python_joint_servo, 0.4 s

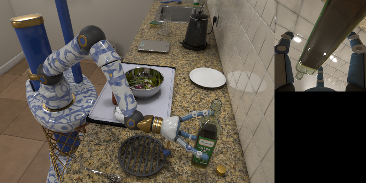R joints -36 46 -19 101 -19 -60 -66, 699 332 128, 78 63 -1, -63 78 0, 142, tips 0 -82 147, 71 41 147, -71 41 147. Torso joints 507. Camera 944 -97 665, -66 43 -62, 55 83 -1
arm.servo_j([-0.622, 0.800, -0.330, 1.758, -0.336, -1.047, -1.153])
arm.gripper.move(0.142)
arm.move_thumb(0.000, -0.082, 0.147)
arm.move_index(0.071, 0.041, 0.147)
arm.move_middle(-0.071, 0.041, 0.147)
torso.move(0.507)

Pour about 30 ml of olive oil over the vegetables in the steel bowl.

arm.servo_j([-0.622, 0.802, -0.330, 1.750, -0.334, -1.040, -1.153])
arm.gripper.move(0.127)
arm.move_thumb(0.000, -0.070, 0.150)
arm.move_index(0.058, 0.034, 0.150)
arm.move_middle(-0.058, 0.034, 0.150)
